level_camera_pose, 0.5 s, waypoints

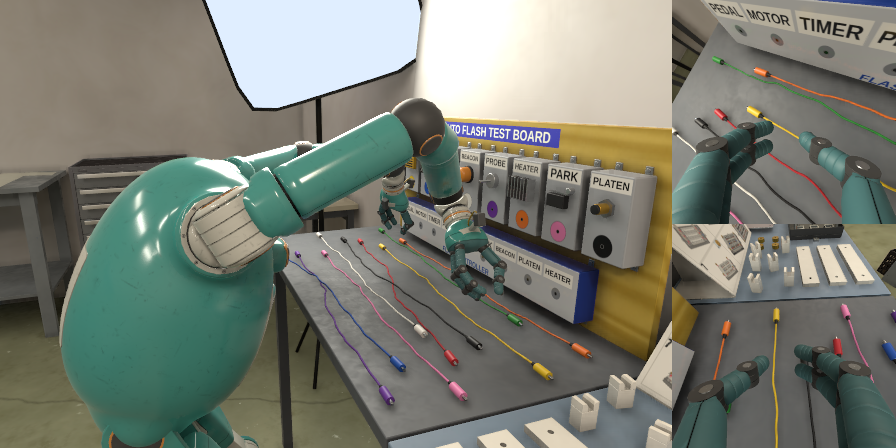R 287 358 852, 21 70 -68, -95 -1 -31, 27, tips 0 -25 146, 12 19 147, -12 19 147. L 172 358 1330, 14 85 51, 66 30 -69, 27, tips 0 25 146, 12 -19 146, -12 -19 146. Base. Camera 462, 0 25 97, 100 2 0
R572590463521570432405499469027t500500500i500500500m500500500 L543590583514585551566530431027t500500500i500500500m500500500 B500500500

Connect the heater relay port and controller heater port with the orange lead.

R583592462535563431416488447010t500505499i500500499m500500499 L547592593513574566576535445008t500495499i500503500m500503500
